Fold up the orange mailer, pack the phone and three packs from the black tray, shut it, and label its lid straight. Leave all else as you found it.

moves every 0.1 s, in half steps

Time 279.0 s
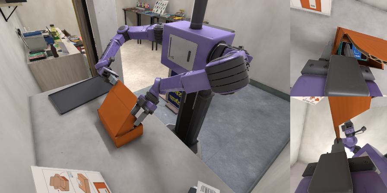C539 R465605414555502416562567542002e466572532 L487631370438566457439495579047e557545337

L500498500500502500540
R504500498 L502498500500500500537
L502500498500500500500
L500500500
hold
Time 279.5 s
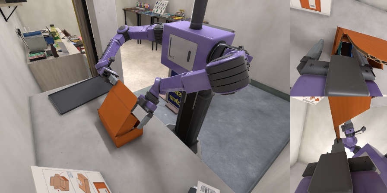C539 R466605414555502416562567542002e466572532 L487631370438566457440495580094e557545336

hold
hold
L510490505
L525474514
L543466508504504496500e542480482
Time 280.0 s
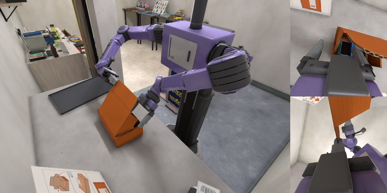C539 R466605414555502416562567542002e466572532 L489628372438566457440495580094e558544336

L564468486511508491500e592478459
L575480453520514484500
L580496425526520478500
L552512417531520475500
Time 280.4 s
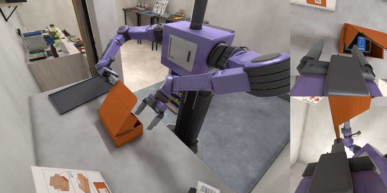C539 R466605414555502416562567542002e466573532 L501626364442575470446492584094e578541328

L510526419533518473500
L461536426529512473500
L424542434525506472500
L407548449520502476500
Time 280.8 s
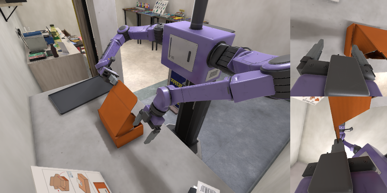C539 R466605414555502416562567542002e466573532 L495632351453587486449486585094e587541327

L403558466516500479500
L421560482511500487500e406526517
L450550493e437530510
L478536500
